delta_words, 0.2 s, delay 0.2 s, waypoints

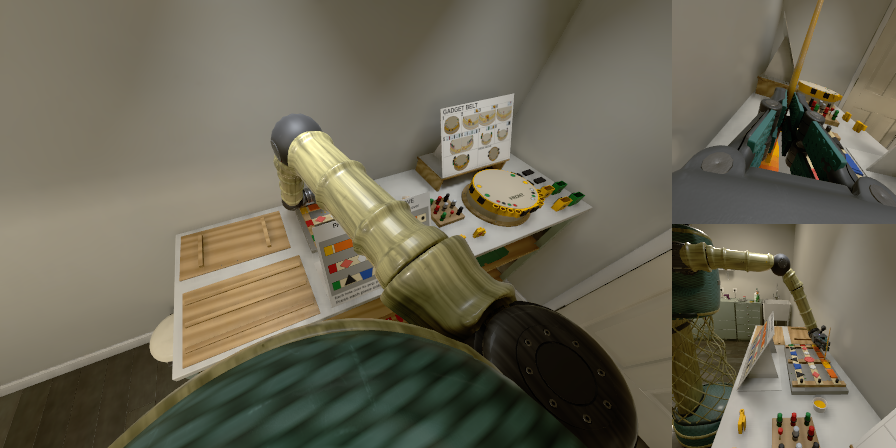R 32 687 808, 92 -6 38, 38 -1 -93, 7. Base. Head -27 50. Camera 820, 0 76 65, 100 0 0

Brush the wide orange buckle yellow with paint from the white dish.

R right 0 tipaway 0 close 7 B500500500
